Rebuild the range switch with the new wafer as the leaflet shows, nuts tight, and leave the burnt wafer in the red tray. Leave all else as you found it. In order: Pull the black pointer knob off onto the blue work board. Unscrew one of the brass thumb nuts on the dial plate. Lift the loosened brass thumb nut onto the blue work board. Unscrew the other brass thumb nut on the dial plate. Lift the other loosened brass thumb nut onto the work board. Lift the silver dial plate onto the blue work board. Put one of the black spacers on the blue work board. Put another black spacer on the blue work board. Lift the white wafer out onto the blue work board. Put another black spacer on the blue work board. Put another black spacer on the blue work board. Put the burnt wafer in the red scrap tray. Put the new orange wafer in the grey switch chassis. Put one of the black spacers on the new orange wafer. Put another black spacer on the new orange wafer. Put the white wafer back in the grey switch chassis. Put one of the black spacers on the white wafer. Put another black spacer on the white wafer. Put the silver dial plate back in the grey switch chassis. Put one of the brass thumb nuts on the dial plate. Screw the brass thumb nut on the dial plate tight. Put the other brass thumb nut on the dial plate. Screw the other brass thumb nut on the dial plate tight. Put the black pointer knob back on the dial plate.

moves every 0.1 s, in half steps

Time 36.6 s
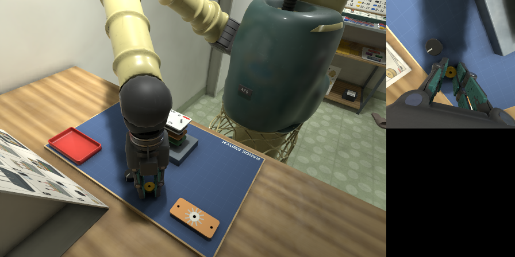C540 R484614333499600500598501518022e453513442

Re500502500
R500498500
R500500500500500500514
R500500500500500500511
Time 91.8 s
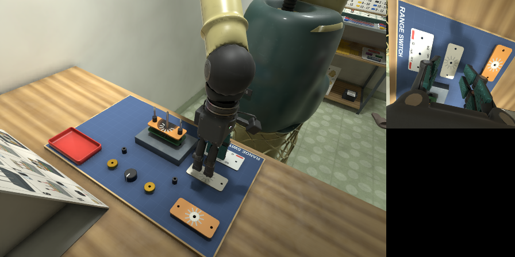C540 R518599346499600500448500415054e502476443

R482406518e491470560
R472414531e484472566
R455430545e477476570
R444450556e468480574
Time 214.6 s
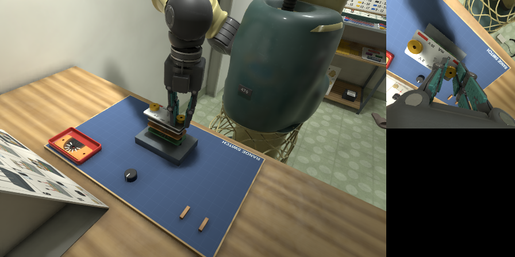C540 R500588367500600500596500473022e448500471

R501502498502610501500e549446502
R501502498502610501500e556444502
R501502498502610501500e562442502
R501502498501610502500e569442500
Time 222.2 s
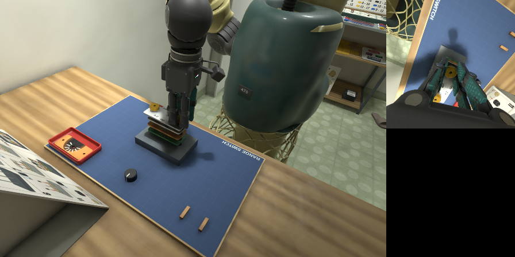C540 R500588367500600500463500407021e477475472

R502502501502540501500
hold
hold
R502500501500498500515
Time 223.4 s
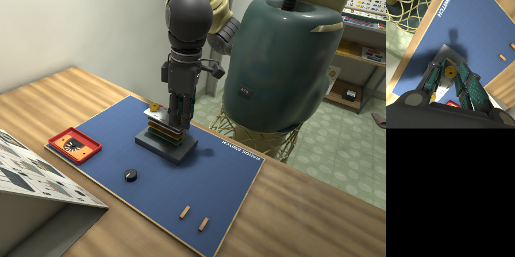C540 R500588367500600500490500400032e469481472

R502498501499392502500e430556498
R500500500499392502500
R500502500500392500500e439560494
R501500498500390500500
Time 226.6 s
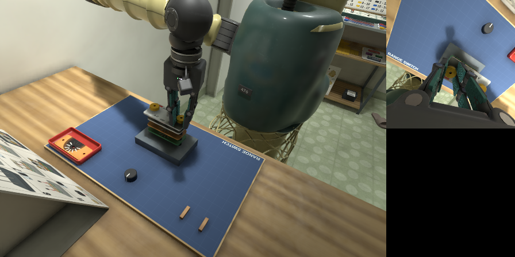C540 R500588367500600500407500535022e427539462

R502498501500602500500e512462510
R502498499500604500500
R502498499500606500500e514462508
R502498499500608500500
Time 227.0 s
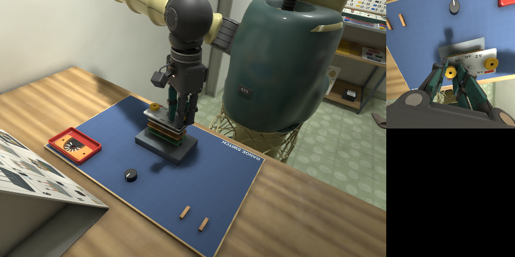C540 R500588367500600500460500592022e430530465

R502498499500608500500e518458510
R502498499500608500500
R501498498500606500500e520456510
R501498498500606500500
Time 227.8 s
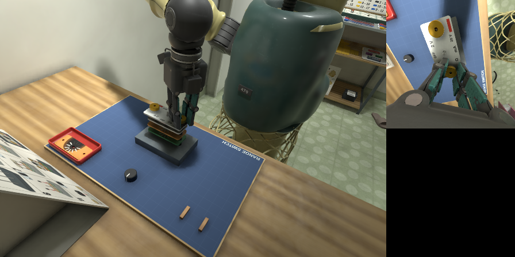C540 R500588367500600500590500543022e440510469

R501498498500608500500e535450508
R501498498500608500500
R500498500500610500500e546444507
R500498500500614500500e548444506
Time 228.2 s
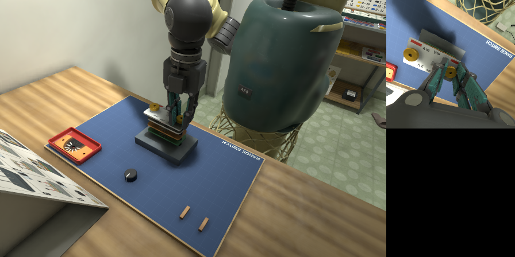C540 R500588367500600500589500454022e448499471

R500500500502614501500e555442504
R500500500502614501500e564440502
R502498501501614502500e568438502
R502498501500606500500
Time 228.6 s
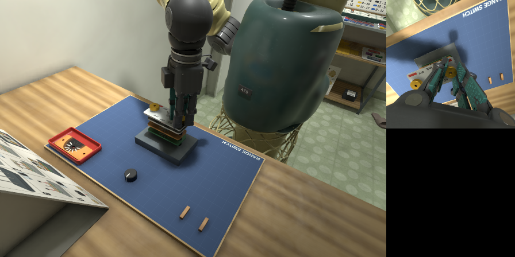C540 R500588367500600500533500406021e461486472

R502498501500596500500e565450500
R502498501500584500500
R500498500500570500500e551466498
R502498501500558500500
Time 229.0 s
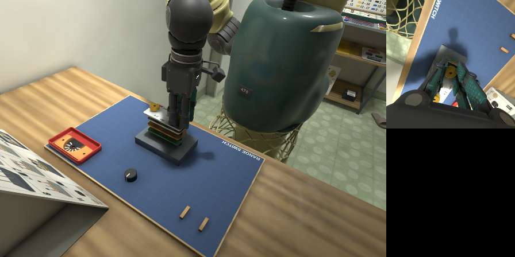C540 R500588367500600500461500408021e474477472

R502498501500548500500
R502498501500534500500e527486500
R502498501500518500500
hold
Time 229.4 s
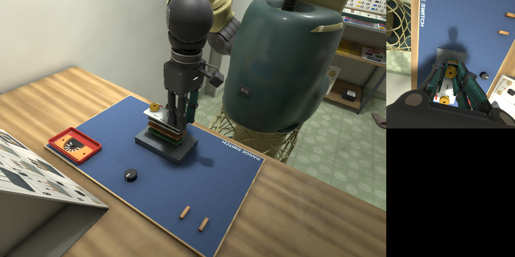C540 R500588367500600500439500421021e480474471

hold
R500498500500500500515
R500498500500498500511
hold
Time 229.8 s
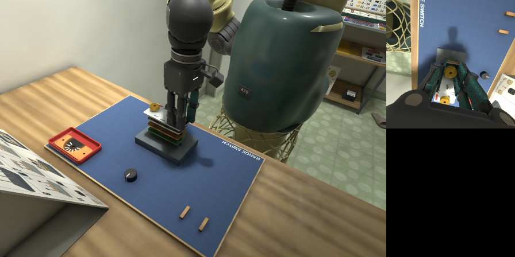C540 R500588367500600500439500421033e480474471

hold
R500496500
R499476498
R490458491
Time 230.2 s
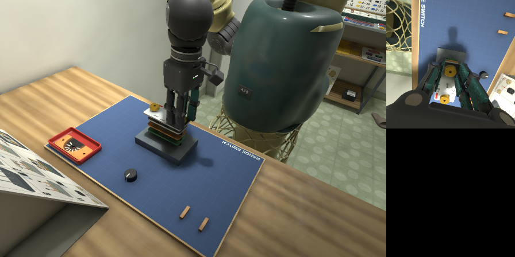C540 R499587367500600500439500421032e480473472

R465462469500498500500e485510494
R441480445500496500517e471526471
R425496430500494500500e469534455
R423506429500494500500e469540449
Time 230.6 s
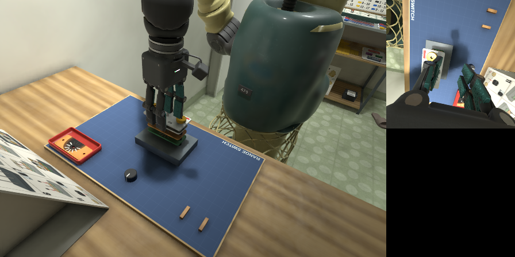C540 R488580356500600500441500419050e475478467

R428526435499496502500e470544445
R433550438499496502500e472548441
R450576452499494502500e472546446
R467590469499494502500e474544453
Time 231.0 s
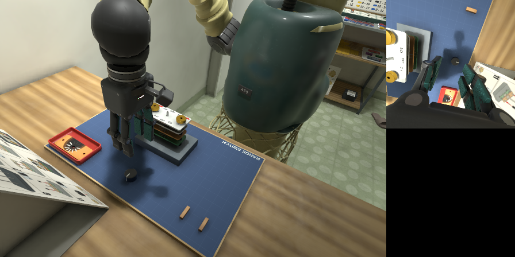C540 R474590344500600501444501417049e469488455

R484590485498496501500
R493578494498496499500
R501544498
hold
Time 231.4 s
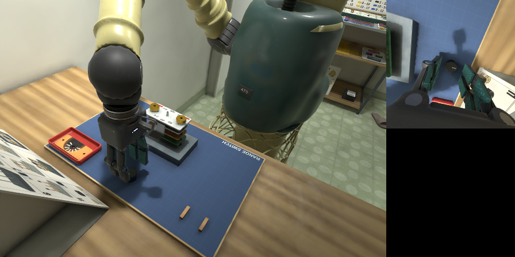C540 R471606342500600501447501415049e466494449

hold
hold
R500522500500500500492
R501540498500498500500e491516487
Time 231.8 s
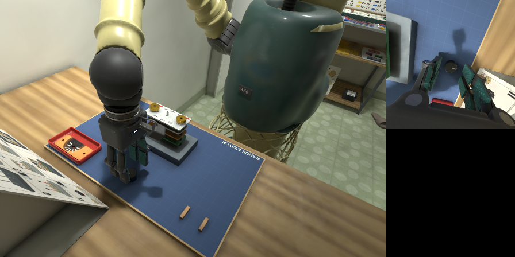C540 R471608342500600500447500415047e466495448

R501538498e491516487
R502522501e496508493
R502510501e499504498
Re500502500
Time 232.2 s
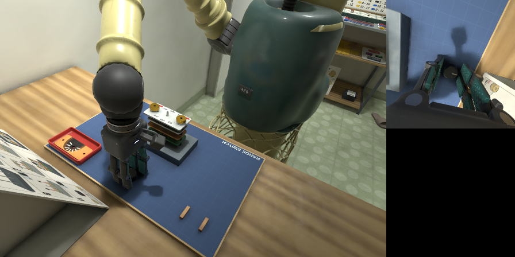C540 R471613342500600501448500415041e464497446

hold
R502498501499500502460
R502498501499500502460
R502500501500500500460
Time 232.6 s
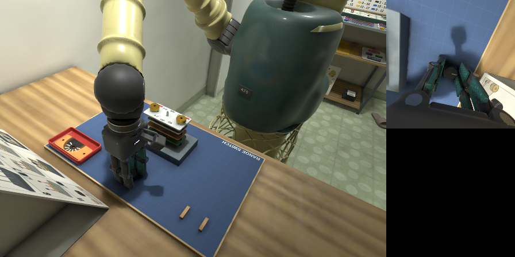C540 R472613341499600500448500415027e465497446

hold
R500496500
R500480500
R500458500e502486515
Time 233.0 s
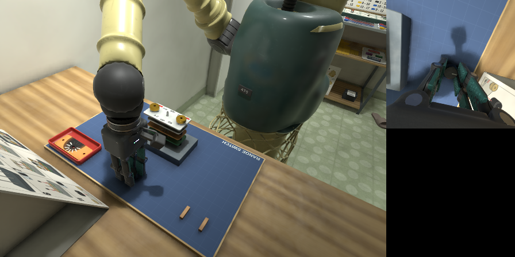C540 R471612341499600500448500415026e465496447

R503432503e505478526
R504412507e511470534
R508404515e513464539
R516408524e514462544
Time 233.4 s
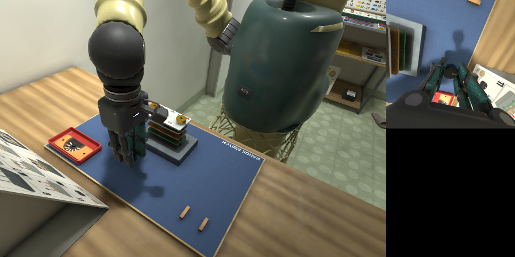C540 R472594343499600500447499415026e467490454

R526424539e516462551
R533436556e515460561
R542458569e514462565
R548480577e514466565
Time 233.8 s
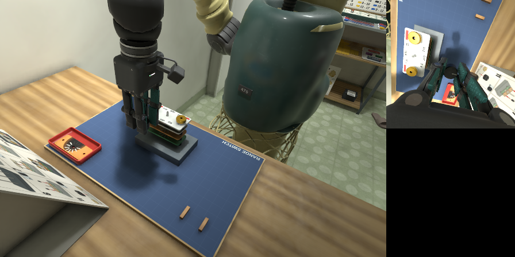C540 R480580355499600500447499415026e471481467

R549496579e512472564
R548504577e510476557
R535512558e505484539
R523518536e503494520
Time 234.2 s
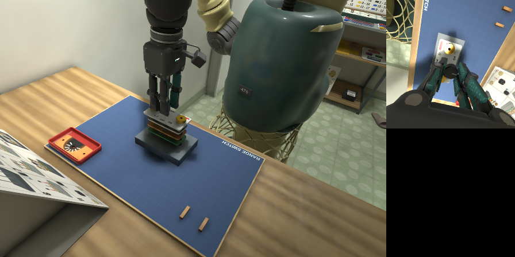C540 R489580370499600499447499415026e473475480

R510514515
hold
hold
hold
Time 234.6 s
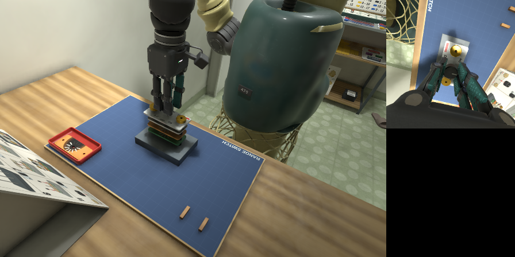C540 R491582372499600500447500415026e473475481

R500504500500502500500
R499506502500506500500
R500510500
R500512500
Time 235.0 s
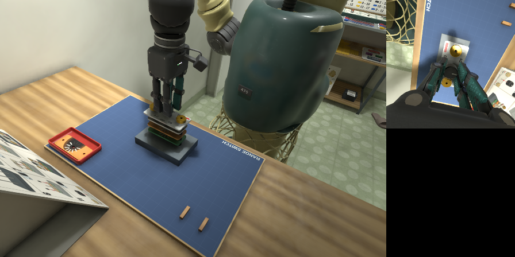C540 R490584373499600500445500416026e474475480

R500514500
R500516500
R500520500
R500518500
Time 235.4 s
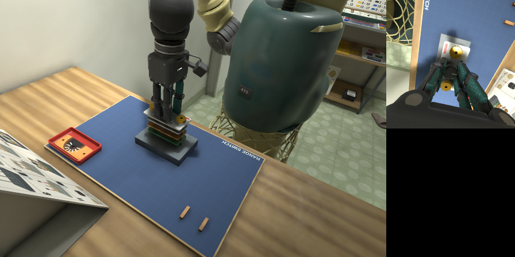C540 R491587372500600500445500416026e474475479

R500514500
hold
hold
R499490502e494502505
R499470502e496498513
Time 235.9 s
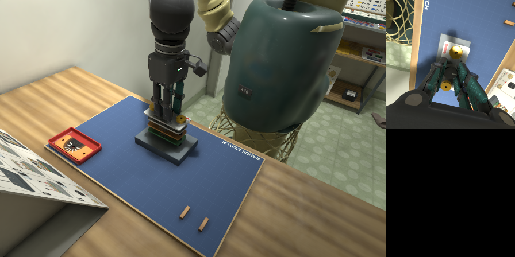C540 R491586372499600500445500416026e474475479

R499468502
hold
hold
R501500498
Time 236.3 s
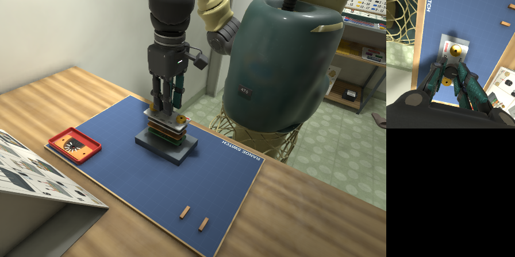C540 R490583372499600500445500416026e474475481

hold
hold
hold
hold
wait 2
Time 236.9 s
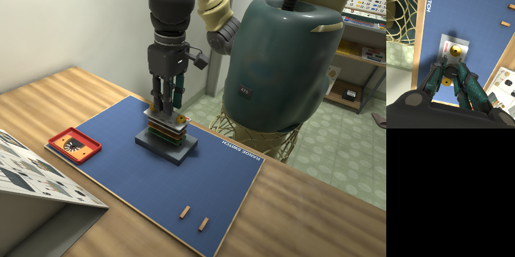C540 R491582372499600500445500416026e474475481

R502504501
R502508501
R501512498
R501516498
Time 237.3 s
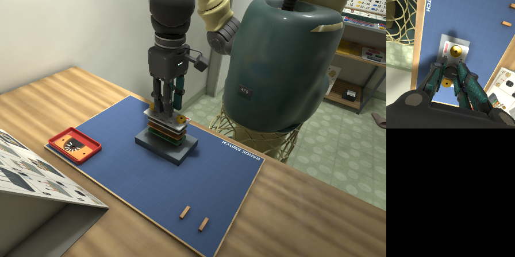C540 R491584372499600500445500416026e474475480

R500518500
R500518500
R500516500
R500512500
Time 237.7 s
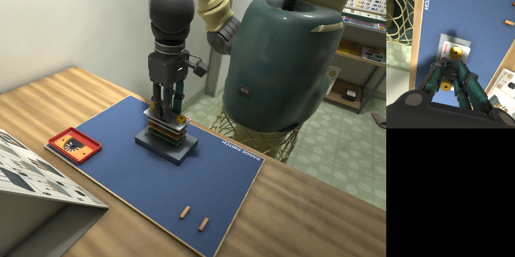C540 R491587372499600500445500416026e474475479

hold
hold
R500490500e496502505
R500470500e498498514
R501466502
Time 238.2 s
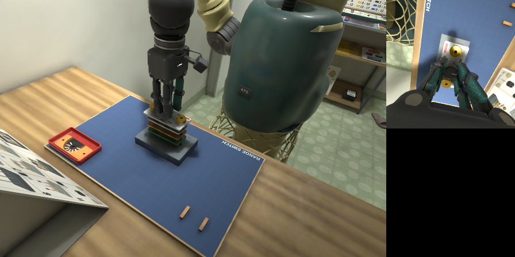C540 R491583372500600500445500416026e474475480

R502484501
hold
hold
hold
